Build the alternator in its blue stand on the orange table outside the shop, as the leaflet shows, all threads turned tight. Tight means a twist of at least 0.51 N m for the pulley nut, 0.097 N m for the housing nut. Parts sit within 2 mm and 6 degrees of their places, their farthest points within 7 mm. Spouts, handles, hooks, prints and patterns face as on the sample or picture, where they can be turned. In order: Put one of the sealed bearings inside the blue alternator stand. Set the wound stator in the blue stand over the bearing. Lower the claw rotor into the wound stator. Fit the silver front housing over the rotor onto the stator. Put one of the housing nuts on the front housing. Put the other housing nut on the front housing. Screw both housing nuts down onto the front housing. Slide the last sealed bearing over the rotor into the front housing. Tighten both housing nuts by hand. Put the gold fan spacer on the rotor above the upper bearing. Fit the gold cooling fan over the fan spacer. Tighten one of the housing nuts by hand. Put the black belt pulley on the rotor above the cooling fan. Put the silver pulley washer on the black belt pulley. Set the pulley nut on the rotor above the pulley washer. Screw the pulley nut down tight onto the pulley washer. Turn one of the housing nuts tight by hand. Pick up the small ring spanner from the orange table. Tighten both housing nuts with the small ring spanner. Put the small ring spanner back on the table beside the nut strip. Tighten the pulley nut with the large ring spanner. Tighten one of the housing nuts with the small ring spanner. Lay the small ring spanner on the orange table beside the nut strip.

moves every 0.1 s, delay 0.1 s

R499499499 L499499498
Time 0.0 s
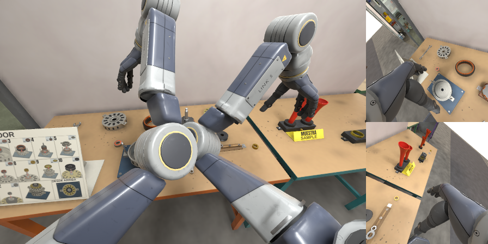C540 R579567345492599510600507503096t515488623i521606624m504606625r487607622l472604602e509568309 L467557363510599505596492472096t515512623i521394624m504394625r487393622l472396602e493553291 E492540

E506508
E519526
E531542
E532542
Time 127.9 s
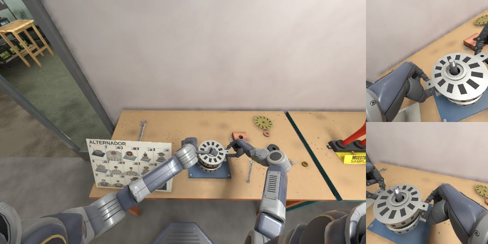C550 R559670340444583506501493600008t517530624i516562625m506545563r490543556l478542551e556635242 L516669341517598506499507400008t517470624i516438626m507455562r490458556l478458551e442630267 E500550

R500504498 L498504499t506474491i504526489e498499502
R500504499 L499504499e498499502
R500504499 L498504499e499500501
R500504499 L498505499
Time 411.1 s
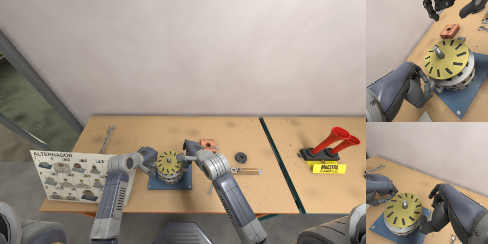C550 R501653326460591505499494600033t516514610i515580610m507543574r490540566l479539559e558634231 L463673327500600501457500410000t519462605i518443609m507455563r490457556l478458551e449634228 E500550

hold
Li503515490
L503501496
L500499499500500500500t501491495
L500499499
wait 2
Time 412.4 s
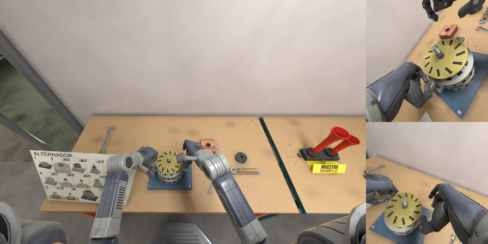C550 R501653326460591505499494600033t516514610i515580610m507543574r490540566l479539559e557634232 L462673327500600501451501413000t518462605i518444609m507455562r490457556l478458551e448634229 E500550

Li503515489
hold
Lt500491496
L502499496500501500500i503515489
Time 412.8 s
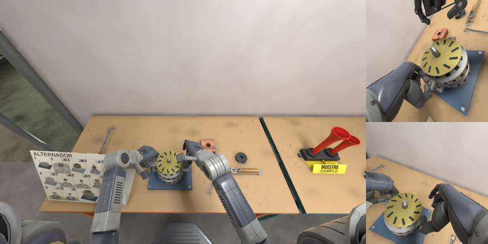C550 R501653326460591505499494600033t516514610i515580610m507543574r490540566l479539559e557634231 L462673327500600501441501420000t518462605i519444609m507455562r490457556l478458551e449634232 E500550

hold
L500499499500500500500t501491496
L500499499
hold
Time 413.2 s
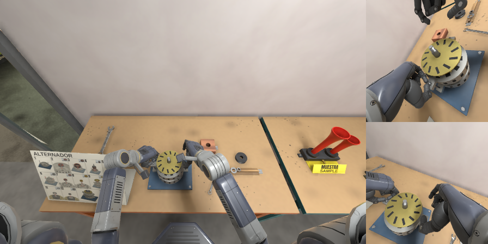C550 R501653326460591505499494600033t516514610i515580610m507543574r490540566l479539559e557634231 L462673328500600501441501420000t517460605i519446608m507455562r490457556l478458551e449634232 E500550

Lt502491495i502511494
Lt502492495
L502500496t502494496i502508495m500500502r500501501l500500501
L502501494500501500500t501501499i500500498m500501506r500502504l500500503
Lt501509503i499491501r500502507l501502506
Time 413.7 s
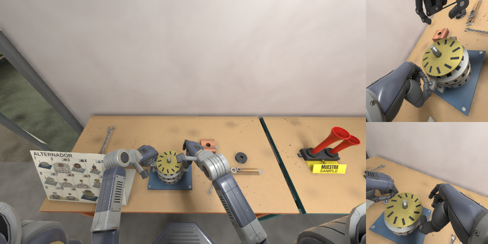C550 R501653326460591505499494600033t516514610i515580610m507543574r490540566l479539559e557634231 L462673328500600501441501420000t517458604i519448607m507455563r490457557l478459552e449634232 E500550

L503501495t501511502i499489501m499501508r500501504l501502506
Li499489502r500500502
L501499499499500500500i499493501m500500505r500500502l501501503
Lt500501500i500499500l500500502
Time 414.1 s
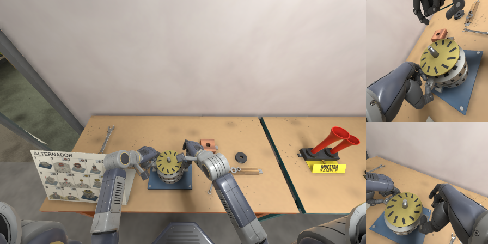C550 R501653326460591505499494600033t516514610i515580610m507543574r490540566l479539559e557634232 L463673327500600501440501420007t518469606i518436608m506457572r490459562l478461558e449634232 E500550

Li500502500r500500502l500500501
Lr500500502
Lt500499501i500502500
Lr500501501
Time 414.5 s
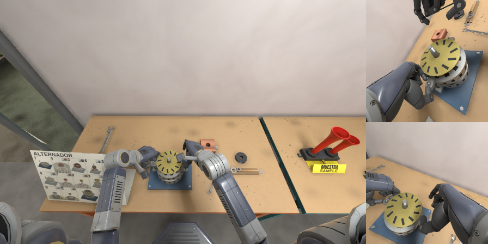C550 R501653326460591505499494600033t516514610i515580610m507543574r490540566l479539559e557634232 L463673327500600500440500420007t518469606i518437608m507457574r490459565l478461559e449634232 E500550

L500500498500488500500t500499500
L500500498500469500500
L500500498500458501500e500496478
L500499498501456501500e506497484
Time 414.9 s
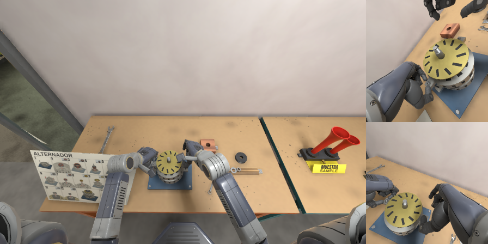C550 R501653326460591505499494600033t516514610i515580610m507543574r490540566l479539559e557634232 L463674326500600499466499406006t518468606i518438608m507457574r490460566l478461559e448634228 E500550

L500498499501462500500e508498492
L501499499501479500500
hold
hold
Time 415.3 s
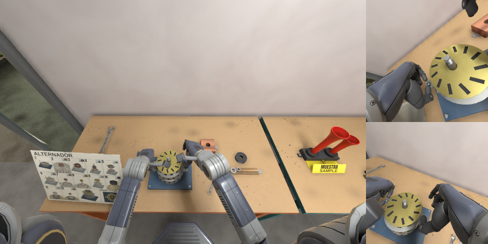C550 R501654326460591505499494600033t516514610i515580610m507543574r490540566l479539559e557634232 L462673327500600500508500400006t518468606i518438608m507457574r490460566l478461559e450633224 E500550

hold
L500500498500500499500t500496500i501505500
hold
L500500498500501500500i500505500
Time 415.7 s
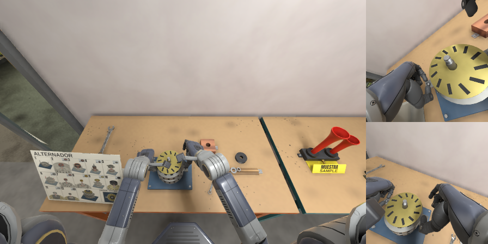C550 R501654326460591505499494600033t516514610i515580610m507543574r490540566l479539559e557634232 L463674326500600500508500400002t518466606i519440608m507457574r490460566l478461559e451633224 E500550

L500500499500501500500t500498500i500505500
Li500501500
Lt500502500i500501499
Lt501493495i502509494m500500498r500500499l501500499
Lt502488492i503513491m500500497r500500497l501500497
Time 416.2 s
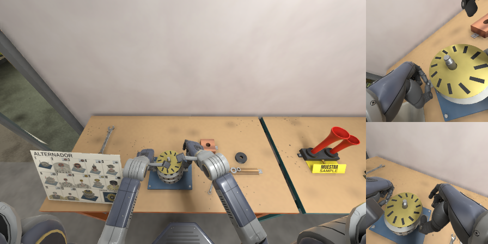C550 R501654326460591505499494600033t516514610i515580610m507543574r490540566l479539559e557634232 L462674326500600500508500400000t518464606i519444608m507457574r490460566l478461559e450633224 E500550

Lm500500497
Lt501487492i503515491m500500497r500500497l500500497
Lt501486492m500500497r500500497
Lm500500497l500499498
Lt501485491i503516490m500500497r500499498
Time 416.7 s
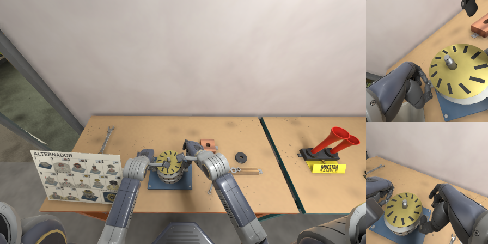C550 R501654326460591505499494600033t516514610i515580610m507543574r490540566l479539559e557634232 L462674326500600500508500400000t518464606i519444608m507456569r490460562l479461556e451633224 E500550

hold
Lt502484490i504517489m500499498r500499498l500499498
hold
Lt502482489i504518488m500499499r500499498
hold
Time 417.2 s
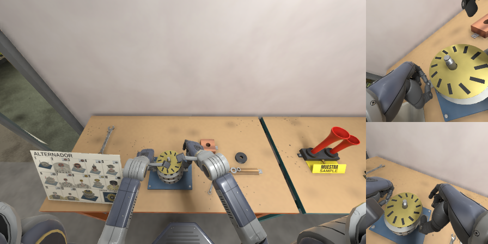C550 R501654326460591505499494600033t516514610i515580610m507543574r490540566l479539559e557634232 L462674326500600500508500400000t518464606i518444608m507455566r490459558l478459553e450633224 E500550

Lt502481488i504519487m500500499
Lt503481487i505519486r500499499l500500499
hold
Lt503480486i505520485m500500499
hold
Lt503479485i505521484l501499500
hold
Lt503478485i505522483m500500499r499499499l500499499
hold
L500500498500506500500
L501501499500515500500
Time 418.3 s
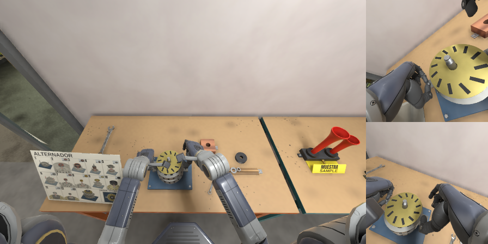C550 R501654326460591505499494600033t516514610i515580610m507543574r490540566l479539559e557634232 L462674326500600500508500400000t518464607i519444609m507455563r490457556l478458551e451633224 E500550

L501500499500516500500
hold
hold
hold
